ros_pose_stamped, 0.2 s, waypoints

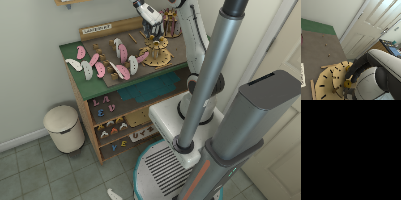R 597 -65 1012, 0 1 -100, -75 -66 0, 25, tips 21 43 177, 34 90 178, 9 89 177, -14 57 91, -31 57 80. Base. Camera -336 526 1699, 55 -37 -75, -49 -87 7
pose: {position: {x: 0.5971, y: -0.0646, z: 1.0118}, orientation: {x: -0.912, y: 0.411, z: 0.002, w: 0.004}}
gripper: {position: 0.0247}
thumb: {thumb_x: 0.0207, thumb_y: 0.0433, thumb_z: 0.1768}
index: {index_x: 0.0341, index_y: 0.0895, index_z: 0.1783}
middle: {middle_x: 0.0087, middle_y: 0.0891, middle_z: 0.1775}
ring: {ring_x: -0.0142, ring_y: 0.0566, ring_z: 0.0914}
little: {little_x: -0.0309, little_y: 0.0565, little_z: 0.0797}
base: {forward: 0.0000, left: 0.0000, turn_left: 0.000}

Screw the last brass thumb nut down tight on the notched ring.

pose: {position: {x: 0.5958, y: -0.0647, z: 1.0131}, orientation: {x: -0.982, y: 0.187, z: -0.002, w: -0.001}}
gripper: {position: 0.0250}
thumb: {thumb_x: 0.0208, thumb_y: 0.0430, thumb_z: 0.1769}
index: {index_x: 0.0341, index_y: 0.0896, index_z: 0.1782}
middle: {middle_x: 0.0087, middle_y: 0.0892, middle_z: 0.1774}
ring: {ring_x: -0.0142, ring_y: 0.0566, ring_z: 0.0937}
little: {little_x: -0.0309, little_y: 0.0565, little_z: 0.0817}
base: {forward: 0.0001, left: -0.0001, turn_left: 0.000}
